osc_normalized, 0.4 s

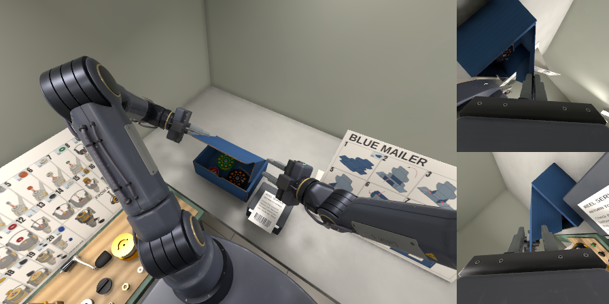R 376 117 169, 35 84 -42, -66 -10 -75, 33. L 385 362 159, 33 -88 -34, 69 -3 73, 4. Base. Head 33 52. Camera 35 42 667, 52 33 -79, 54 -84 0

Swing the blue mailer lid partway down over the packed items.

[0.046, 0.020, 0.114, -0.244, -0.091, 0.156, 0.40, 0.000, 0.000, 0.000, 0.000, 0.000, 0.000, 0.90, 0.000, 0.000, 0.000, 0.000, 0.000]
